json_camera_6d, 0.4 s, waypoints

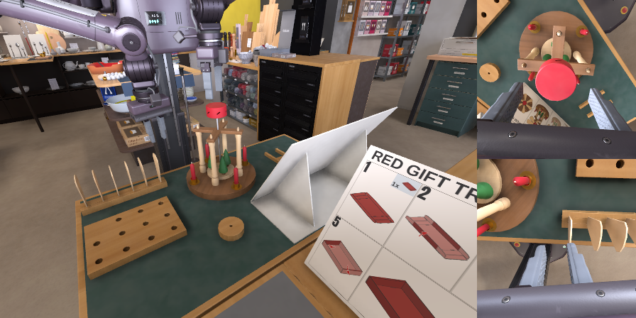R -255 -72 726, 3 82 57, -77 38 -51, 26. L -72 -204 685, 3 86 50, 22 -50 84, 84. Base. Camera 483, -3 -86 -50
{"right": {"position": [-0.255, -0.072, 0.726], "rotation": [0.638, 0.424, -0.643, -0.770, 0.381, -0.512], "gripper": 0.026}, "left": {"position": [-0.072, -0.204, 0.685], "rotation": [-0.976, -0.086, 0.200, 0.216, -0.495, 0.842], "gripper": 0.084}, "base": [0.000, 0.000, 0.000]}

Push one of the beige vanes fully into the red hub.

{"right": {"position": [-0.280, -0.035, 0.745], "rotation": [0.542, 0.550, -0.636, -0.838, 0.291, -0.462], "gripper": 0.026}, "left": {"position": [-0.072, -0.205, 0.686], "rotation": [-0.976, -0.085, 0.201, 0.216, -0.489, 0.845], "gripper": 0.084}, "base": [0.000, 0.000, 0.000]}
